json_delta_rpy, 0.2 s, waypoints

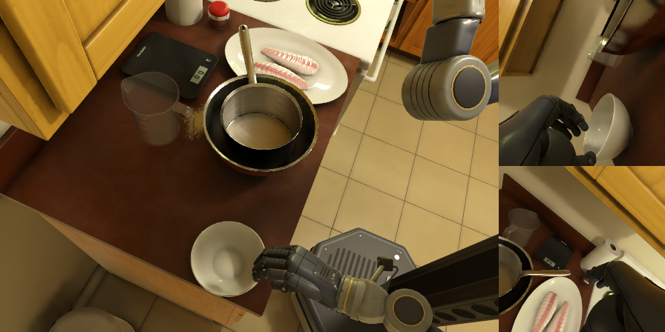R 524 -219 355, 0 0 -100, 100 0 0, 96, tips 15 -12 123, 21 106 124, 4 106 125, -13 107 122, -28 104 102. L 427 281 106, 57 28 -77, -80 38 -46, 30, tips 15 -24 124, 21 -69 125, 4 -69 125, -12 -70 122, -27 -72 109. Camera 470 445 802, 10 -45 -89, -91 -39 9

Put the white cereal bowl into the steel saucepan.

{"right": {"position": {"x": 0.5, "y": -0.2, "z": 0.0}, "rotation": {"roll": 0.1, "pitch": -0.1, "yaw": 0.0}}, "left": {"position": {"x": -2.5, "y": 10.8, "z": -5.4}, "rotation": {"roll": 0.0, "pitch": 0.1, "yaw": 0.0}, "thumb": {"thumb_x": 0.2, "thumb_y": -0.2, "thumb_z": 0.0}, "index": {"index_x": 0.0, "index_y": -0.2, "index_z": 0.0}, "middle": {"middle_x": 0.0, "middle_y": 0.5, "middle_z": 0.0}, "ring": {"ring_x": 0.0, "ring_y": 0.4, "ring_z": 0.0}, "little": {"little_x": -0.5, "little_y": 0.6, "little_z": 0.0}}}
